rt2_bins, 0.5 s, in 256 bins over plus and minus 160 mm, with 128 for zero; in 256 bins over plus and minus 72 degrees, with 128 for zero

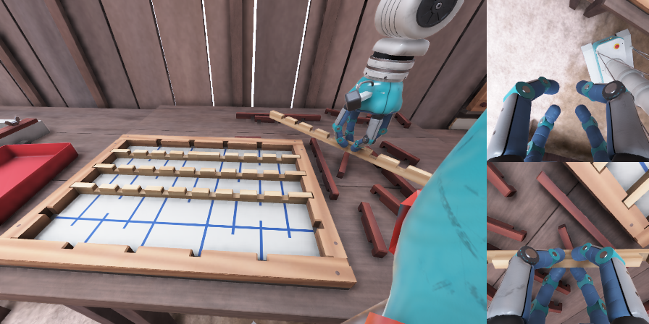R 217 -443 82, 1 0 -100, 65 -76 1, 14, tips 0 -14 121, 15 0 122, 0 13 122, -13 0 122. L 389 303 226, -1 0 -100, 41 -91 0, 31, tips 0 22 123, 22 0 123, 0 -22 123, -22 0 123. Base. Head -43 38. Camera 139 -59 278, 58 -54 -61, -68 -73 0

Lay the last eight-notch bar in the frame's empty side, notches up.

0 176 220 127 128 128 158 255 128 128 128 128 128 128 128 128 128 128 128 128 128 128 128 128 128 128 192 128 128 128 128 128 128 128 128 128 128 128 128 128 128 128 128 128
